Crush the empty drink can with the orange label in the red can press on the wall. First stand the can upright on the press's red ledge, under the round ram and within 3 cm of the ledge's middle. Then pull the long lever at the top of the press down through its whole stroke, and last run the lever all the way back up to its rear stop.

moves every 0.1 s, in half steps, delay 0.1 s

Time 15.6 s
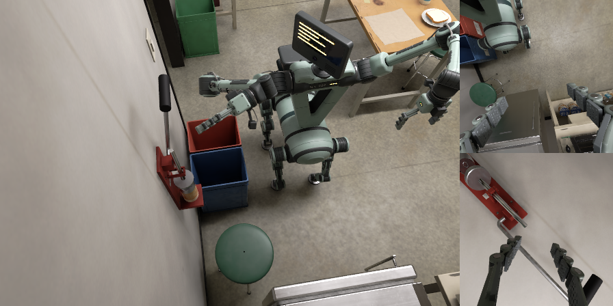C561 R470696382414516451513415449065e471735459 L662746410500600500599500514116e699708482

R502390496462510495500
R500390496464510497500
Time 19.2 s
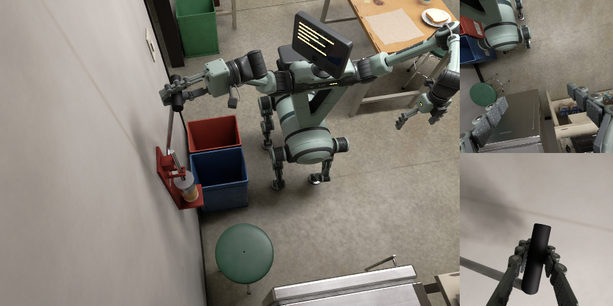C561 R457650373408500461500400500023e494714450 L661746410500600500599500514116e699708482

R593546513501500492500e508492505
R589554512501500490500e507490509
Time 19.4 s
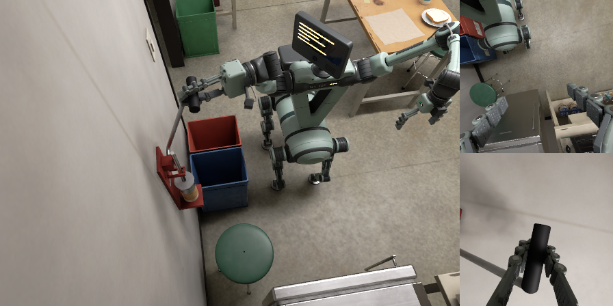C561 R467654375408502461498400500023e494714450 L661746410500600500599500514116e699708482

R585560510503500490500e508492503
R579566509503500490500e508492505
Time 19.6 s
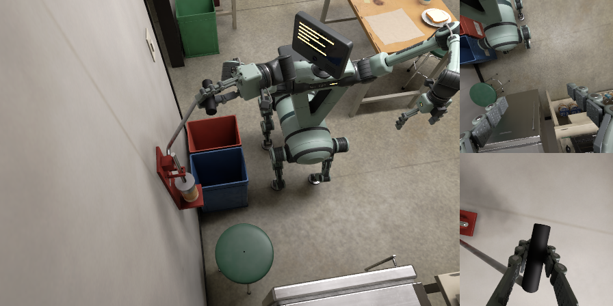C561 R478659376408503461496400500023e495713451 L662746410500600500599500514116e699708482

R574572509e507490509
R572578507501500492500e515474530
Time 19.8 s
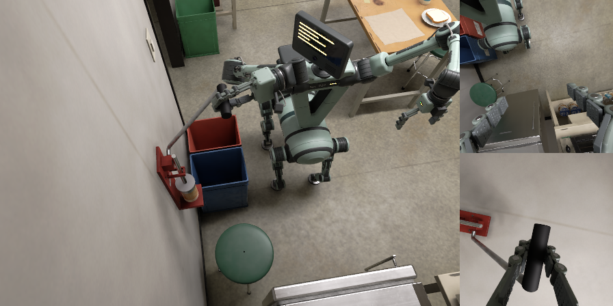C561 R487666378408506461494400499022e496712452 L662746410500600500599500514116e699708482

R566582506503500490500e526458545
R560588506503500488500e532458543
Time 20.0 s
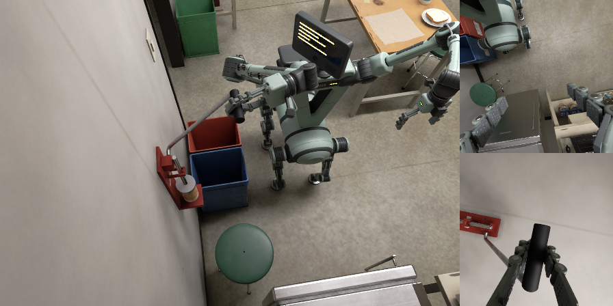C561 R495674379408506461493400500022e497709455 L662746410500600500599500514116e699708482

R554592505503500490500e531468535
R546594504503500490500e528476523
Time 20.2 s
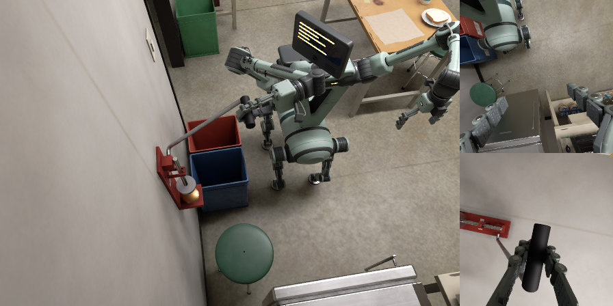C561 R502683380408509461491400499022e500704460 L662746410500600500599500514116e699708482

R540598504503500490500e523484512
R534600501503500490500e518490504
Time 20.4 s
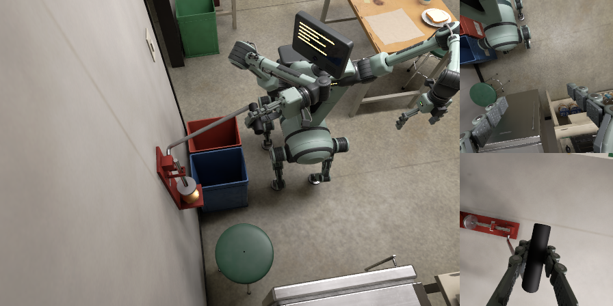C561 R508693381408511461489401499021e504702462 L662746410500600500599500514116e699708482

R528604501503500490500e513496495
R524604500503500490500e509500487
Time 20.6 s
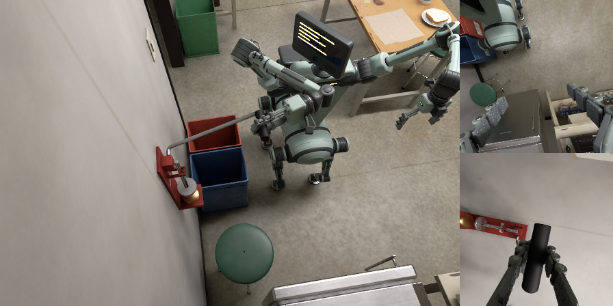C561 R512703381409513462487401499022e506700463 L662746410500600500599500514116e699708482

R516606499503500490500e504506480
R512606499e498512474
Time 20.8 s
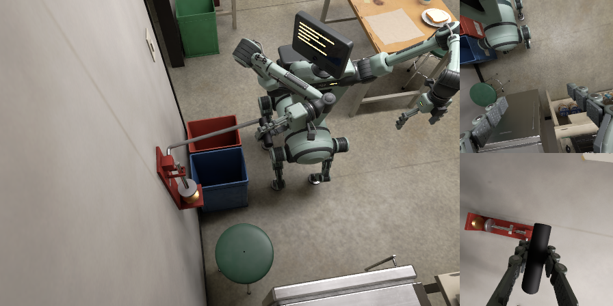C561 R515712382409514462485401498021e507700462 L662746410500600500599500514116e699708482

R504608496501498492500e493518469
R498608496501498490500
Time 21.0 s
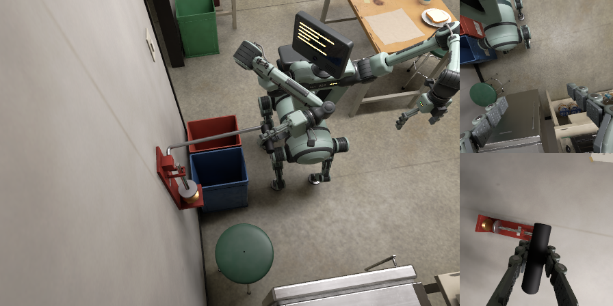C561 R517726382409516462483401498021e508701459 L662746410500600500599500514116e699708482

R492606495503500490500
R488604495503500492500
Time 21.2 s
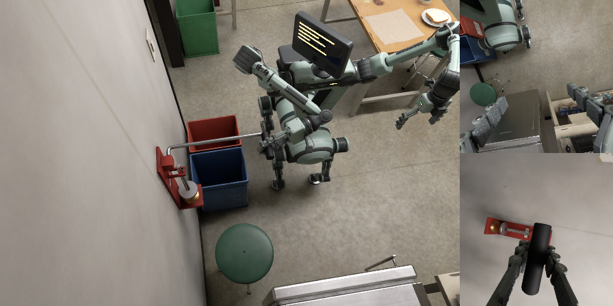C561 R517737382410519461481402498021e507703455 L662746410500600500599500514116e699708482

R484594495503500492500
R482582494
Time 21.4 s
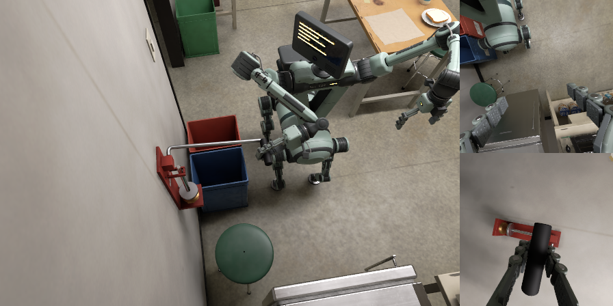C561 R516748382410521462479402498021e505706451 L662746410500600500599500514116e699708483

R484562495503498494500
R488544495503498494500
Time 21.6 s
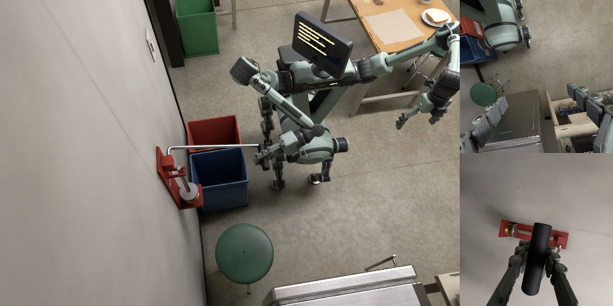C561 R513757382410522462478403498021e504709448 L662746410500600500599500514116e699708483

R492532495e493508493
R494526495e496504496
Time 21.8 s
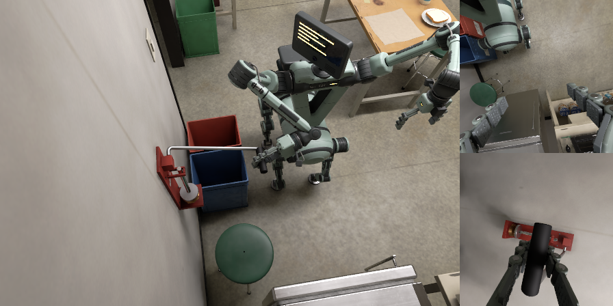C561 R512761381410523462476403497021e502711446 L661746410500600500599500514116e699708483

R494522495
R496520496
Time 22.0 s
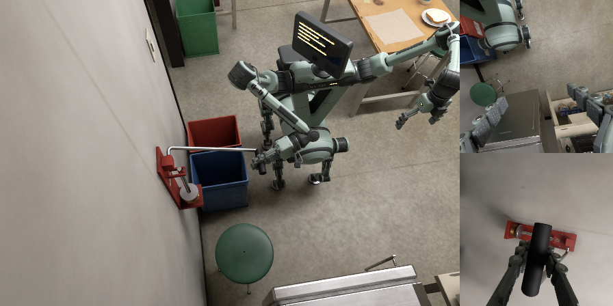C561 R511764381411523462476403497021e502711446 L662746410500600500599500514116e699708483

hold
hold
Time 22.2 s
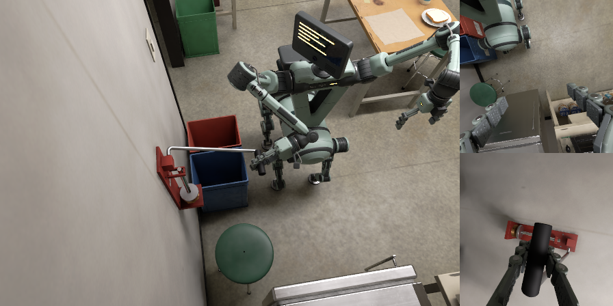C561 R511765381411523462476403497021e502712446 L662746410500600500599500514116e699708482

R498512496502498498500
hold
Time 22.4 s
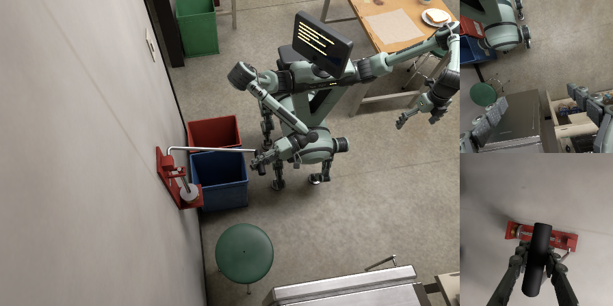C561 R511765381411524462475403498021e502712446 L662746410500600500599500514116e699708482

R500510496
R502500496
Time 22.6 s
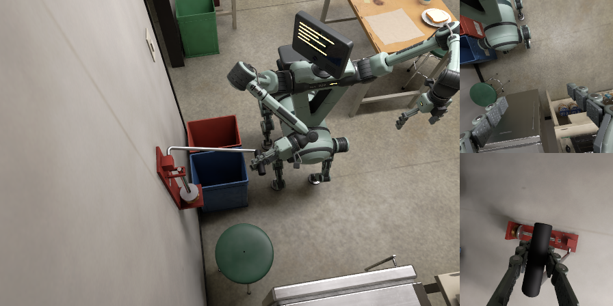C561 R511765381411524461475403498021e502712446 L662746410500600500599500514116e699708482

R508486499
R518456500
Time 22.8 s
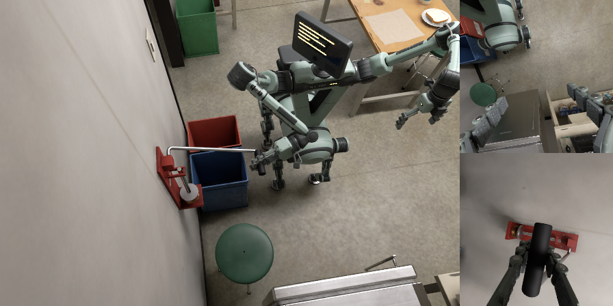C561 R511765381411524462475403497021e502712446 L662746410500600500599500514116e699708482

R524428500502498504500
R524410498499498508500
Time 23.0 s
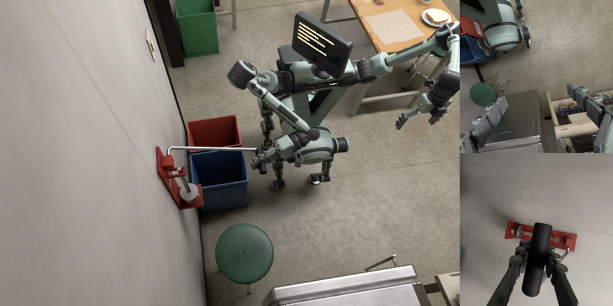C561 R512761382411525462474403497021e502710448 L661746410500600500599500514116e699708482

R522400498499500508500
R516394497499500508500e523468536
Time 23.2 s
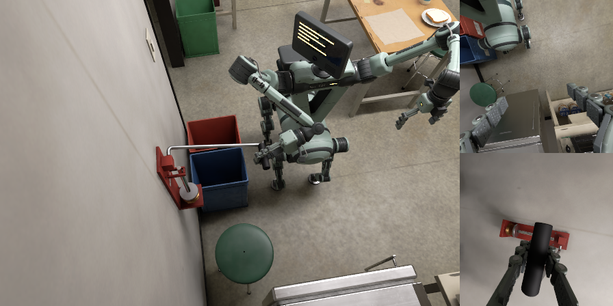C561 R514751382411524462476403497021e504708451 L661746410500600500599500514116e699708482

R512392497499498510500e521470538
R507390495497498510500e517474536
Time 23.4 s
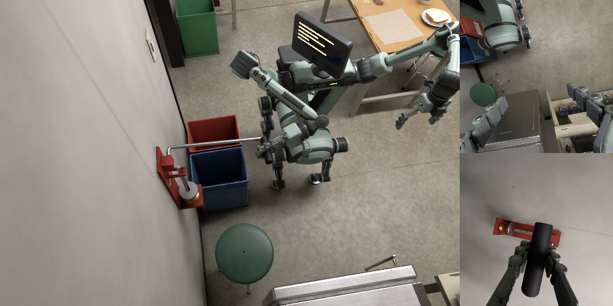C561 R516740382410523463477403496021e505704455 L661746410500600500599500514116e699708482

R503390494497498510500
R497390494497498510500
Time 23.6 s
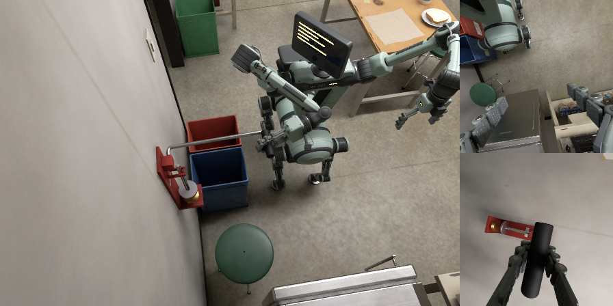C561 R515729382410521462479402497020e506702459 L661746410500600500599500514116e699708482

R493390493497498512500e504490518
R487392493497498512500e495500508
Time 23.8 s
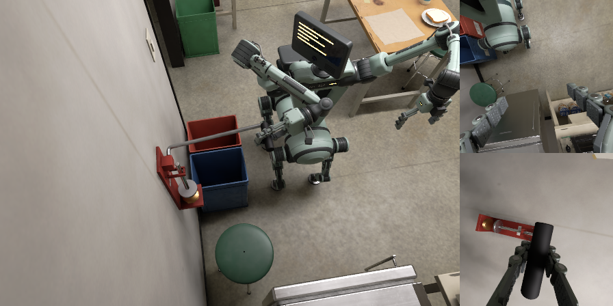C561 R513718382410520462480402497020e507700462 L661746410500600500599500514116e699708482

R481394492497498510500e488506501
R473394491497500510500e486508495
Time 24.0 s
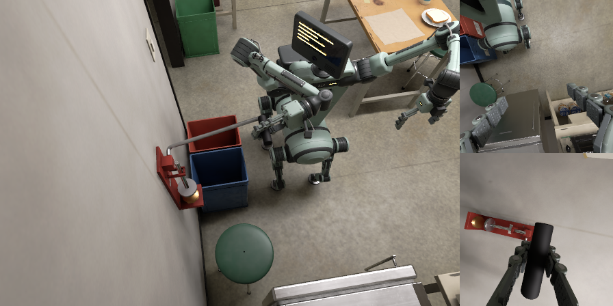C561 R511707381409517462482402497021e505700464 L661746410500600500599500514116e699708482

R467396491497500512500e483512488
R461400490497498514500e480518482
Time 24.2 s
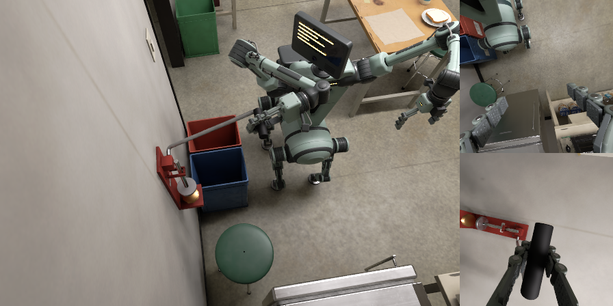C561 R506696381409517462483401497021e504701463 L661746410500600500599500514116e699708483

R457402492497498512500e481516484
R451406491497498512500e485514487
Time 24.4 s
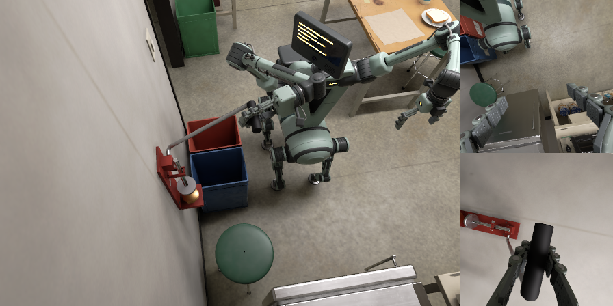C561 R501686380409514462486401497021e501704461 L661746410500600500599500514116e699708483

R443410491495500512500e493508493
R437416490495500512500e495508493
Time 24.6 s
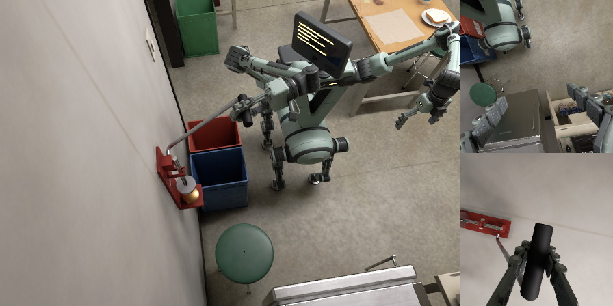C561 R494677379409512461488401497021e499705460 L661746410500600500599500514116e699708483

R433418490495500512500e493510489
R429426489497500512500
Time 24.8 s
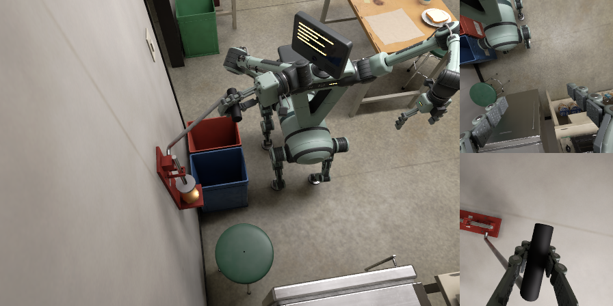C561 R486669377409511461489401498021e498706459 L661746410500600500599500514116e699708483

R425430489497500512500
R419436488497500512500
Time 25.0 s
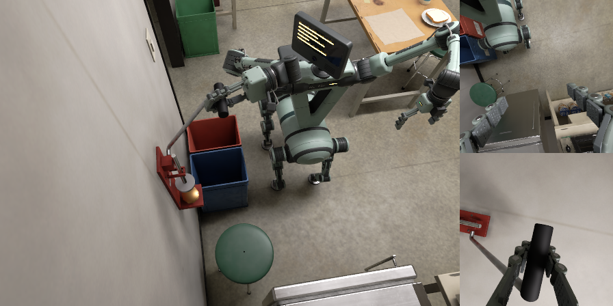C561 R477662376408509461492400498021e498707458 L661746410500600500599500514116e699708483

R417444488497500512500e493512485
R423454489497500510500e494514481
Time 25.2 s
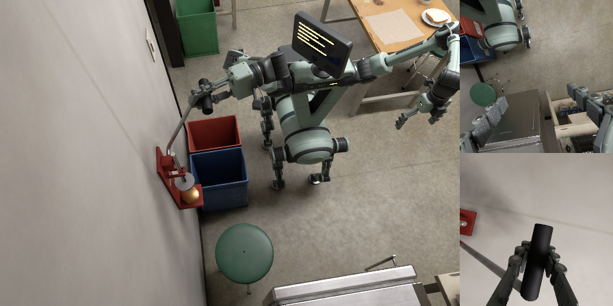C561 R467656375408506461494400498021e498707458 L661746410500600500599500514116e699708483

R432462492497500510500
R448472493
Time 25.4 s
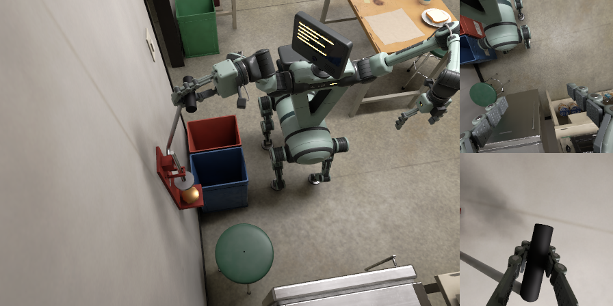C561 R458652373408505461495400499021e497709455 L661746410500600500599500514116e699708483

R464478497497500508500
R476484498
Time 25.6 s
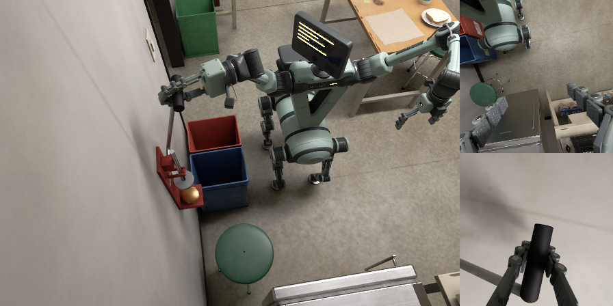C561 R451649372408503461497400499021e497709454 L661746410500600500599500514116e699708483

R482486500
R486488501
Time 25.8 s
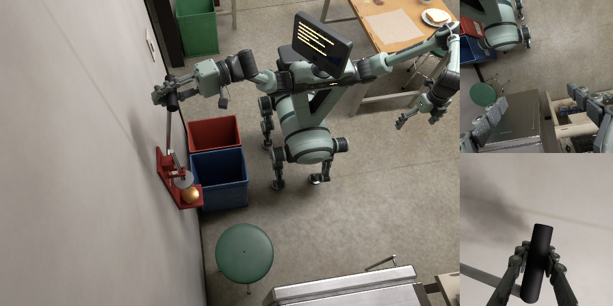C561 R449649372408502461498400500021e497710454 L661746410500600500599500514116e699708483

R490488501
R496490502
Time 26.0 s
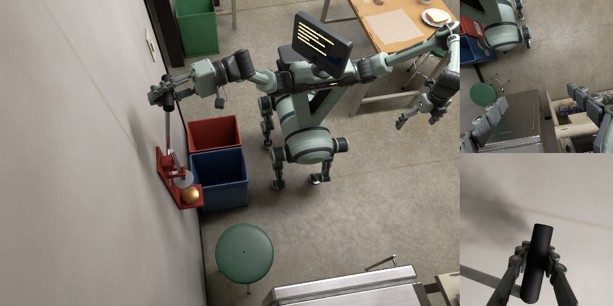C561 R446648372408502461498400500021e498710453 L661746410500600500599500514116e699708483

R502490502
hold
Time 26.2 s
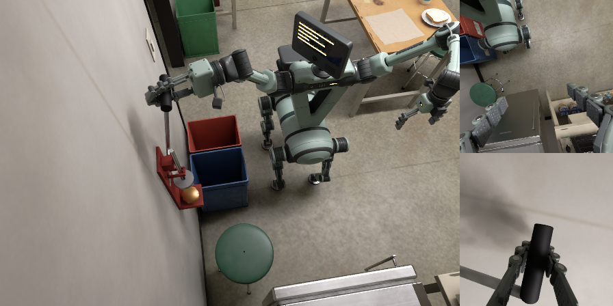C561 R445648371408502461498400500021e498710453 L661746410500600500599500514116e699708483

hold
R502498500500500500500
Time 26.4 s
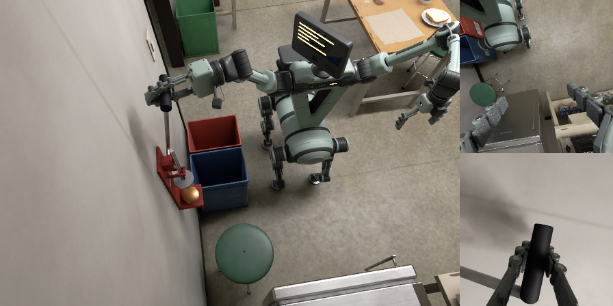C561 R445648371408502461498400500021e498710453 L661746410500600500599500514116e699708482

hold
hold
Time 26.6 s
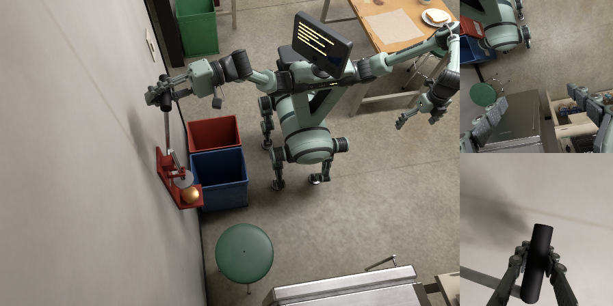C561 R445648371408502461498400500021e498710453 L661746410500600500599500514116e699708482

hold
R502498500500500502540
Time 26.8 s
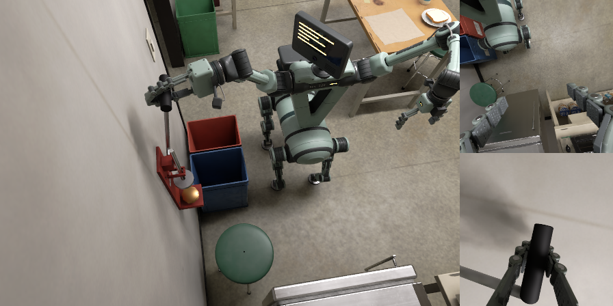C561 R445648371408502461498400500021e498710453 L661746410500600500599500514116e699708482

R502496502500500502540
R502492502500502504540
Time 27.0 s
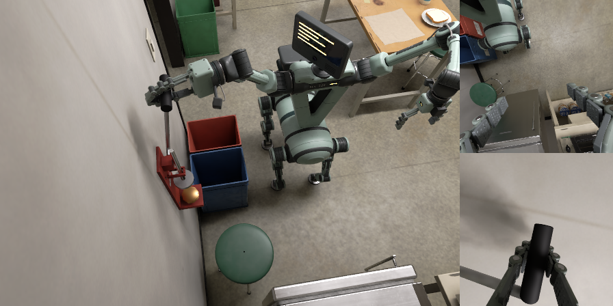C561 R445648371408502460498400500021e498710453 L661746410500600500599500514116e699708482

R502490502500502504540
R500496502500500502540
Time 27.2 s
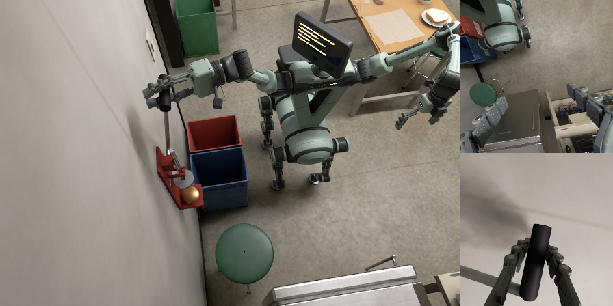C561 R446647371408500461500400500041e498710453 L662746410500600500599500514116e699708482

R498498502500500500540
R498500502500500500528
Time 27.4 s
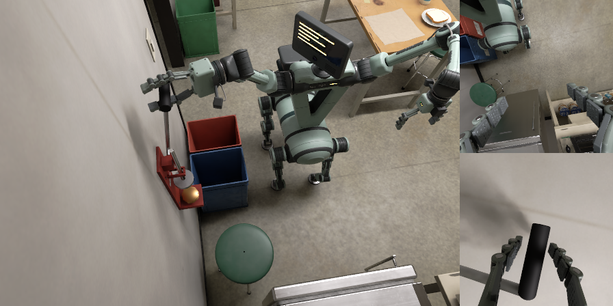C561 R446647372408500461500400500068e498710453 L661746410500600500599500514116e699708482

hold
hold
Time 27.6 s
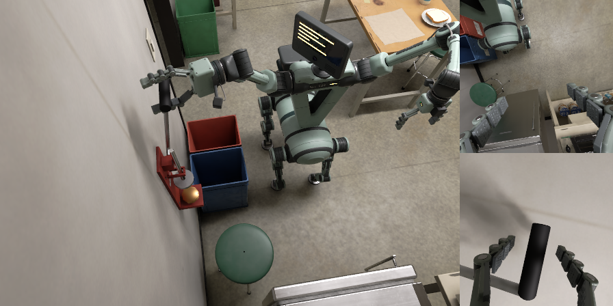C561 R446647372408500461500400500090e498710453 L662746410500600500599500514116e699708482

hold
R500500500
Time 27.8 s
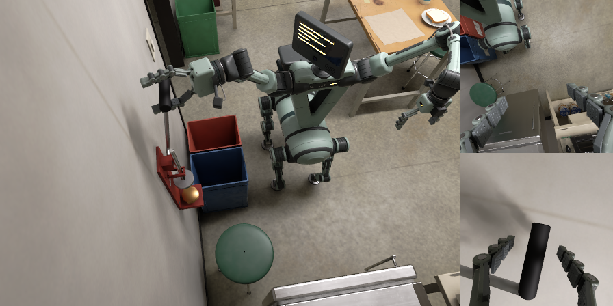C561 R446647372408500461500400500090e498710453 L661746410500600500599500514116e699708482

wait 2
R508500503
R517500508
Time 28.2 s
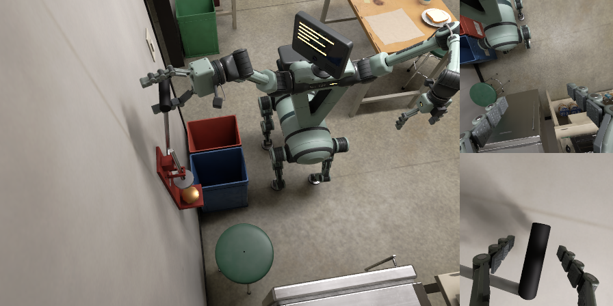C561 R446647372408500461500400500090e498710453 L661746410500600500599500514116e699708482

R535498515
R552500523
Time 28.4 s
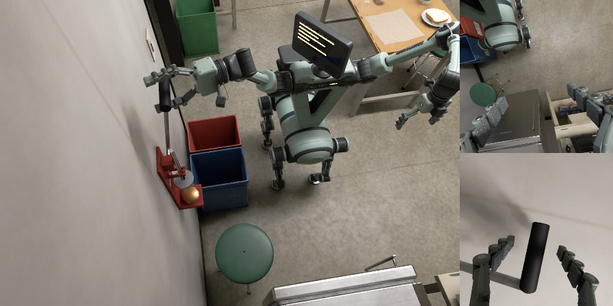C561 R448647373408500461500400500090e497709454 L661746410500600500599500514116e699708482

R566502528
R569504531
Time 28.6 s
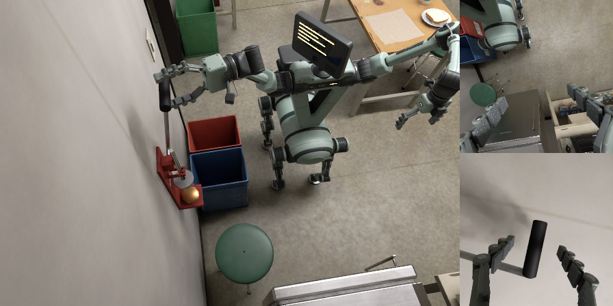C561 R455647376408500461500400500090e496709456 L661746410500600500599500514116e699708482

R571508531
R573514531
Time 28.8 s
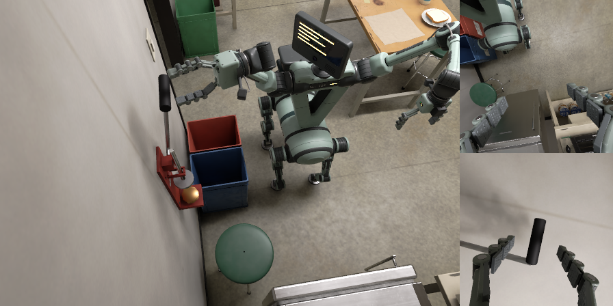C561 R463648379408500461501400500090e496708458 L661746410500600500599500514116e699708482

R564518528
R552516521
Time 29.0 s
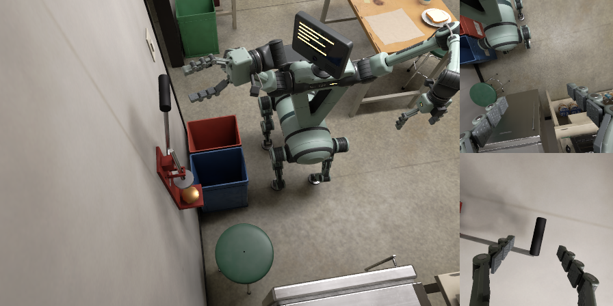C561 R471649382408499461501400500090e495708460 L662746410500600500599500514116e699708482

R535514513
R521508508
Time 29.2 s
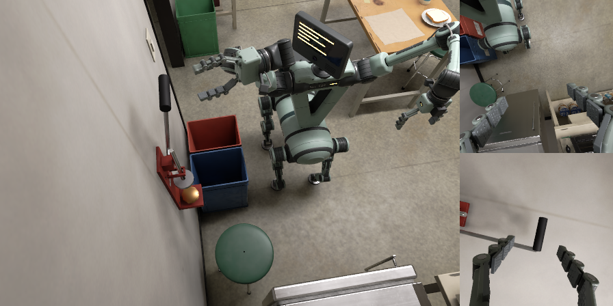C561 R476651385408500461501400500090e495707461 L661746410500600500599500514116e699708482

R510504505
hold
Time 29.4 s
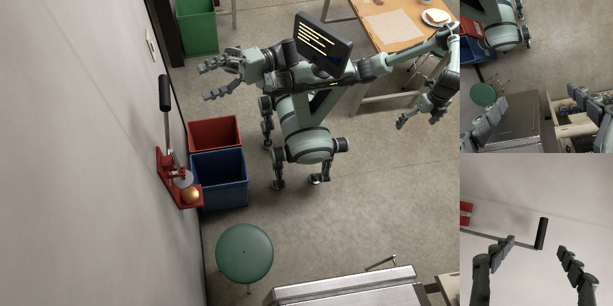C561 R478652385408500461500400500090e495707461 L662746410500600500599500514116e699708482

hold
hold
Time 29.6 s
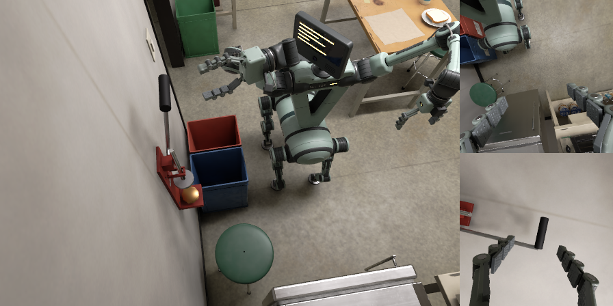C561 R478652385408500461500400500090e495707461 L661746410500600500599500514116e699708482

hold
hold
